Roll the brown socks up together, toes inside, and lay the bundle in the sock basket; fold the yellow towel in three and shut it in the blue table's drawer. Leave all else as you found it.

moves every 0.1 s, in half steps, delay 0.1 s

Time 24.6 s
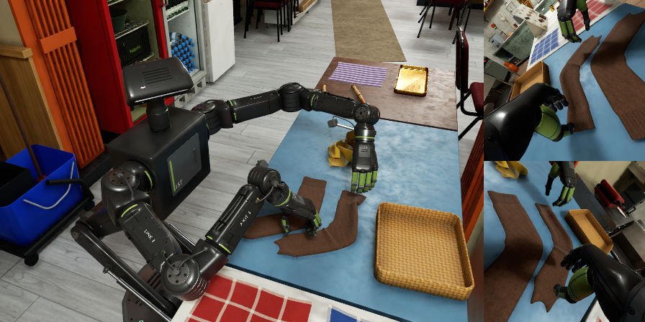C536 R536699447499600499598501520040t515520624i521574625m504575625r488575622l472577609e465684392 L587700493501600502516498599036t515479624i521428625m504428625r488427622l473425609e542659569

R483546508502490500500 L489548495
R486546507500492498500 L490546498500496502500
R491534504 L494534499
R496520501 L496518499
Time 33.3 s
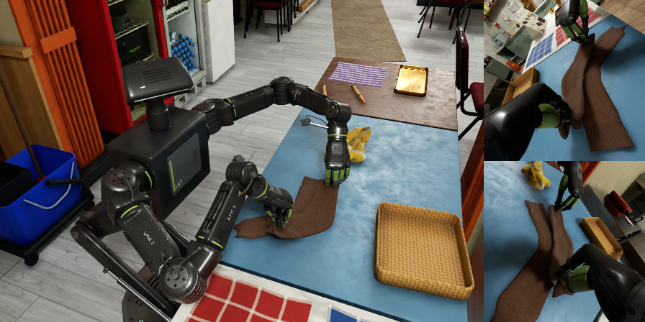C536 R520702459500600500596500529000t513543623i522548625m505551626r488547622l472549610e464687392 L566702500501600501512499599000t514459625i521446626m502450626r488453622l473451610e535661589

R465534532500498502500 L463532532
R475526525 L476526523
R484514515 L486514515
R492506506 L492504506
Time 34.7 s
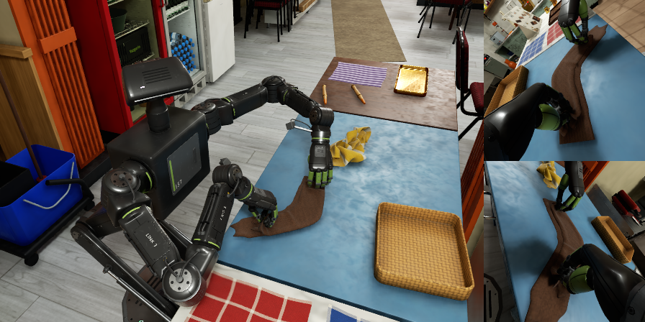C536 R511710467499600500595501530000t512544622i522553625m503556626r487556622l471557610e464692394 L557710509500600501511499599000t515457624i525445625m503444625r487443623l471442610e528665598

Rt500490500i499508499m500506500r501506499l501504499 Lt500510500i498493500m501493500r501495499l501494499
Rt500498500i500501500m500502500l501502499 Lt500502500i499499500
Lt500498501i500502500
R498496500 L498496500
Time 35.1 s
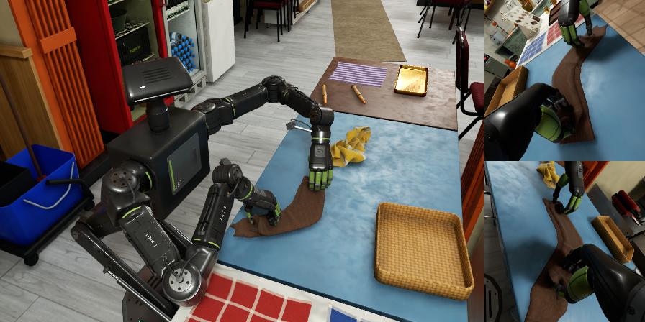C536 R511710467499600500595501530037t515521624i521572625m504572625r488571621l472573609e464692394 L557710509500600501511499599037t515479624i521427625m504428625r488429621l472427609e528665598

R498494500t500501500 L498494500
hold
R496494499 L496494499
R496494499500500498500 L496492499
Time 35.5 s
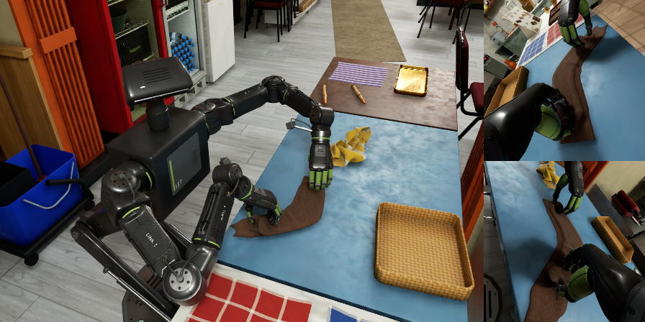C536 R511709467499600500595501530034t515522624i521571625m504571625r488572621l473574609e464692394 L557709509500600501512499599034t515478625i521429625m504428625r488428621l472426609e528665598

R498490500 L498488500
R498480500 L499478498
R498468500 L499468498
R495454497500502500500 L497456497
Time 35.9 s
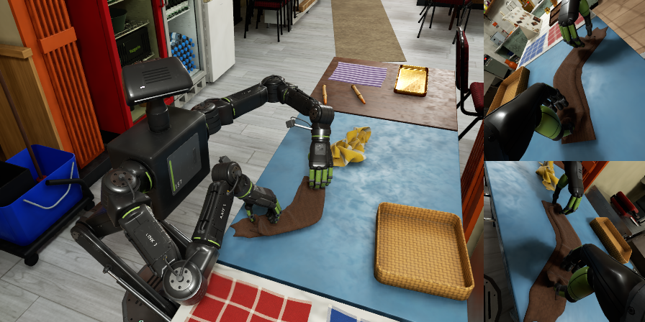C536 R511707467499600500595501530034t515522624i521571625m504571625r488572621l473574609e465691394 L557707509500600501511499599034t515478625i521429625m504428625r488428621l472426609e528664598

R495446488 L491448496500502500500
R490452465500506498500 L481454487500510500500
R484462440501512496500 L469468476500518500500
R480470417501516496500 L457482465500524500500e514484477
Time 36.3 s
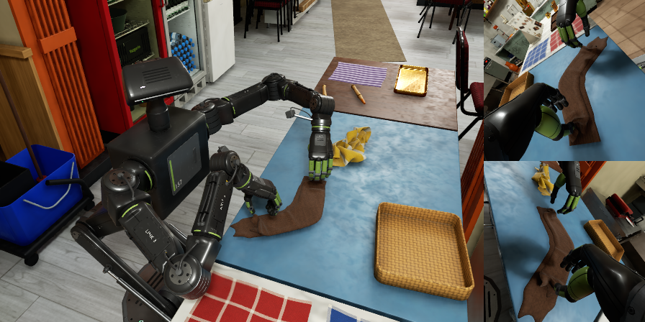C536 R510697464500600500596500528034t515522624i521571625m504571625r488572621l473574609e465685392 L555697507500600501515499599034t515478625i521429625m504428625r488428621l472426609e529662597

R477478402499518496500 L450490461500530500500e518486469
R474480397499520496500 L446494460500532500500
R474480397501520496500 L446494460500530500500
R474482397501520496500 L446494460500530500500
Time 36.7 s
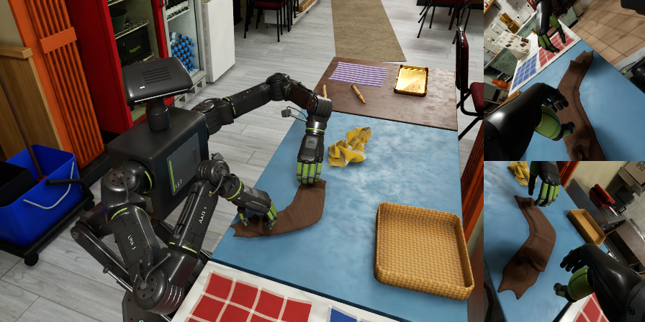C536 R506692444503600500599497515034t515522624i521571625m504571625r488572621l473574609e449683382 L546695499500600501535499594034t515478625i521429625m504428625r488428621l472426609e533659590

R474482397499520496500 L447494458500532502500
R476480397499522496500 L446494460500532502500
R476480397499520496500 L448494460498530500500
R476482405499520496500 L445496457498532500500e518488445
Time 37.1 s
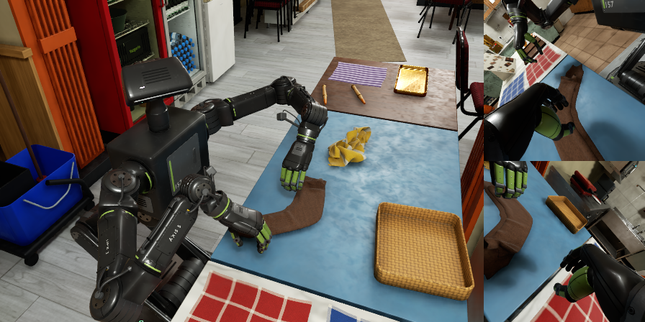C536 R502688421506600500600494499034t515522624i521571625m504571625r488572621l473574609e429682375 L534694490500600501556499583034t515478625i521429625m504428625r488428621l472426609e538658581

R477484418500518494500 L437500453500534500500
R479486435500516494500 L431504446500536500500
R482488450498516493500 L424508440500538500500
R484490459498514493500 L419512438500538498500e512494402
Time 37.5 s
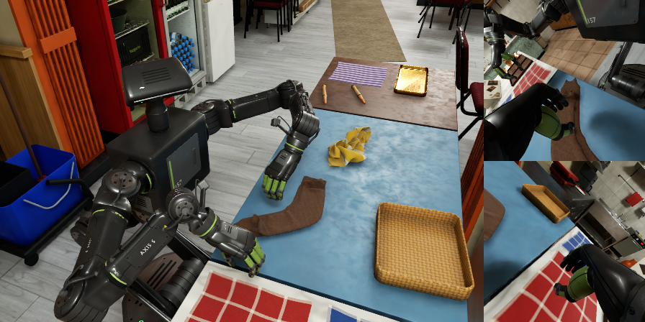C536 R497685403510599499598490486034t515522624i521571625m504571625r488572621l473574609e413679373 L521694479501600500575499566034t515478625i521429625m504428625r488428621l472426609e542657567

R482492465498514493500 L419512438500538498500e505492398
R482492467498514493500 L421510439500538498500e498496394
R485492471499512496500 L425510444500536498500e491502397
R489492479499508496500 L444508459500526500500e489502421
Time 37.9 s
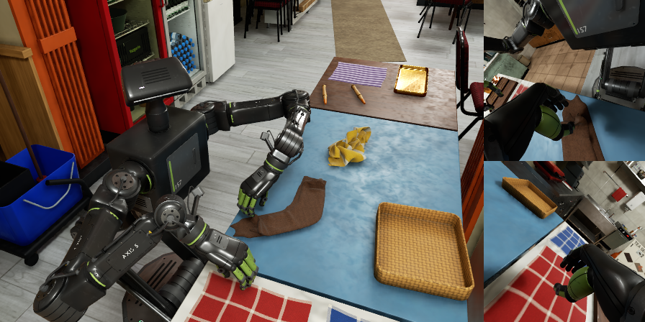C536 R494684394515599496596484475034t515522624i521571625m504571625r488572621l473574609e403677374 L504697465502600501591498541034t515478625i521429625m504428625r488428621l472426609e544656544

R493494488499506498500 L465504475500516500500
L484500490498508500500
hold
hold
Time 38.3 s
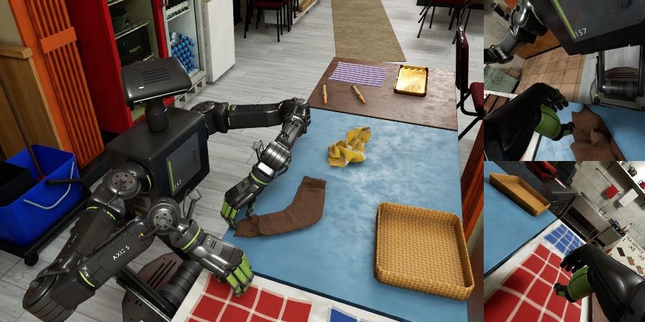C536 R493683390517598495594483471034t515522624i521571625m504571625r488572621l473574609e399675375 L495699458503600501596497528034t515478625i521429625m504428625r488428621l472426609e542656532

hold
hold
hold
L499500504
R501498504 L501500504
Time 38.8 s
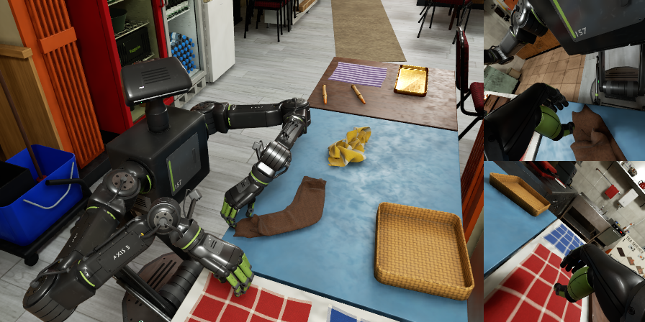C536 R493683390517598495594483471034t515522624i521571625m504571625r488572621l473574609e399675375 L495699458503600501596497528034t515478625i521429625m504428625r488428621l472426609e542656532

hold
hold
hold
L494518507
L491540510
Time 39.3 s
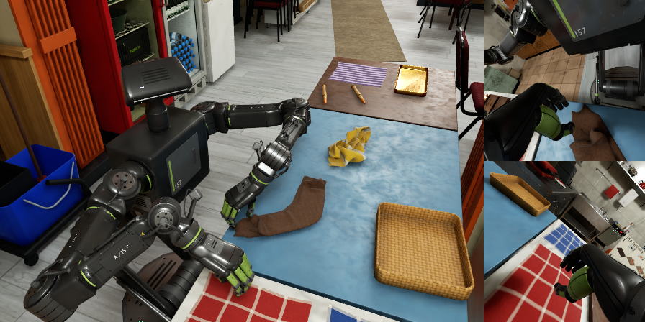C536 R493683390517598495594483471034t515522624i521571625m504571625r488572621l473574609e400676375 L495699458503600501596497528034t515478625i521429625m504428625r488428621l472426609e542656532

L491550510
L494548507
L497536505e500514498
L497520503
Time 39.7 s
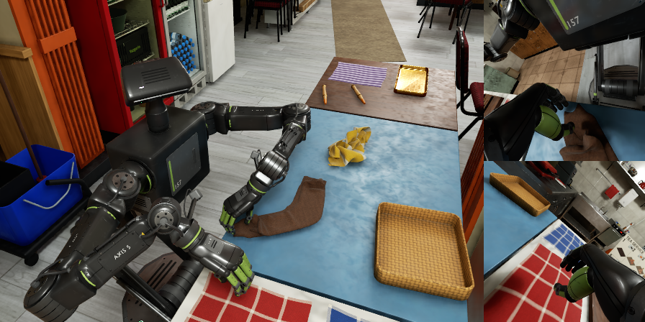C536 R493683390517598495594483471034t515522624i521571625m504571625r488572621l473574609e400676375 L494707460503600501596497528034t515478625i521429625m504428625r488428621l472426609e543662533

L500506502500500500500
hold
hold
hold
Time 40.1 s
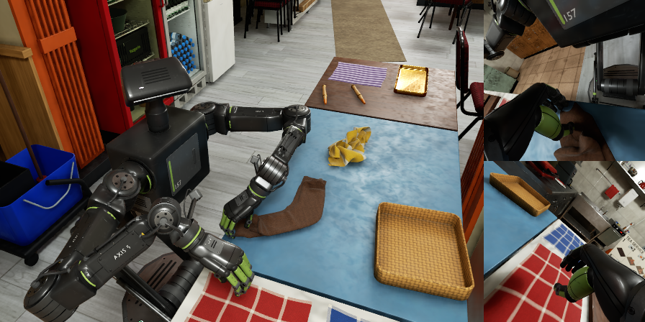C536 R493683390517598495594483471034t515522624i521571625m504571625r488572621l473574609e400676375 L494712460503600501596497528034t515478625i521429625m504428625r488428621l472426609e543663533

L500500502
L500502502
L500504502
L499506504
hold
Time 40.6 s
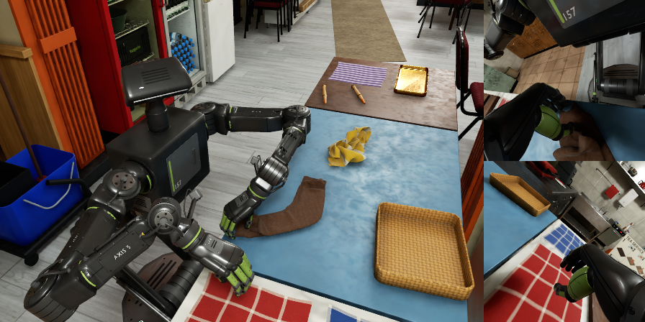C536 R493683390517598495594483471034t515522624i521571625m504571625r488572621l473574609e400676375 L494712460503600501596497528034t515478625i521429625m504428625r488428621l472426609e543663533

hold
Lt500494499i500504500m500504500r500504500l500506500
L501502502t500494500
Lm500504500r500504500
Lt500496500i500504500m500504500r500504500l500505500
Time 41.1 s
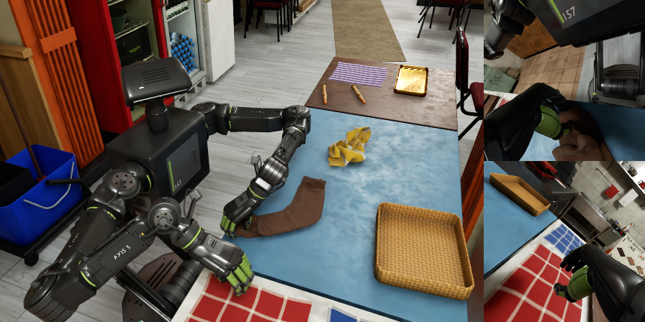C536 R493683390517598495594483471034t515522624i521571625m504571625r488572621l473574609e400676375 L494713460503600501596497528029t515474624i521431625m504431625r488431621l472430609e543663533

L503504503t500495500i500504500m500504500r500504500l500505500
Lt500495500i500504500m500504500r500504500l501505500
L503504505t500495500i500505500m500505500r500504500l501505500
L503504505t500494500i500505500r500504500l500505500
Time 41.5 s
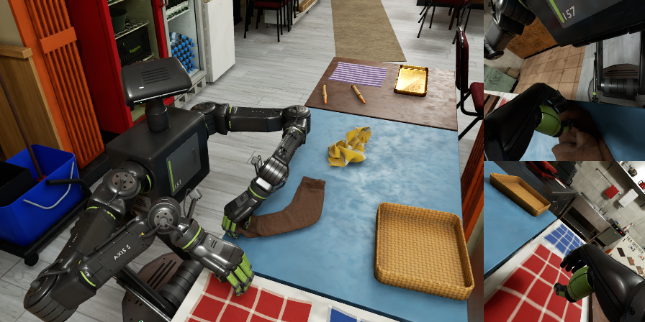C536 R493683391517598495594483471034t515522624i521571625m504571625r488572621l473574609e400676375 L494713460503600501596497528020t515470625i521434625m504436625r488436621l472437609e543663533

L503504503t500494500i500505500m500505500r500504500l500505500
L503506503t501494499i500506500m500505500r500504500l500505500
Lt500493499i500506500m500505500r500504500l500505500
L501504502t500493499i500506500m500505500r500505500l500505500
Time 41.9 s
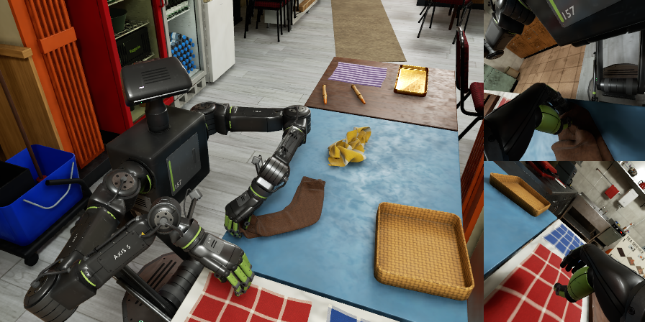C536 R493683391517598495594483471034t515522624i521571625m504571625r488572621l473574609e400676375 L495713460503600501596497528009t515466625i521441626m504442625r488441621l472443609e543663534

Li500506500m500505500r500505500l500505500
L505504505t500495500i500507499m500505500r500505500l500505500
Lt500495500i500508499m500505500r500505500l500504500
Lt500494499i500508498m500506499r500505500
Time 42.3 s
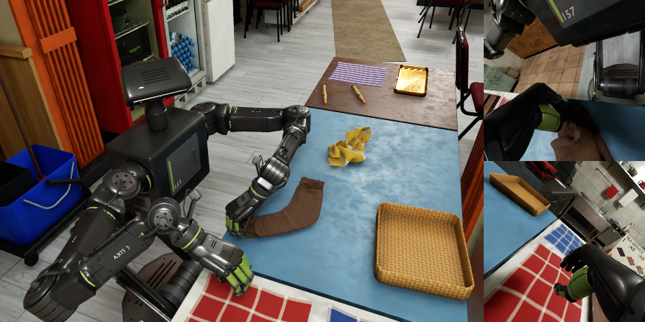C536 R493683390517598495594483471034t515522624i521571625m504571625r488572621l473574609e400676375 L495713460503600501596497528001t514461625i521445626m504446626r488447622l472449609e543664534

Lt501498499i500508498m500507499r500505500
Lt502487496i499508497m500505498r500504500
Lt504470487i498516493m500508495
Lt506456476i497524488m501512492
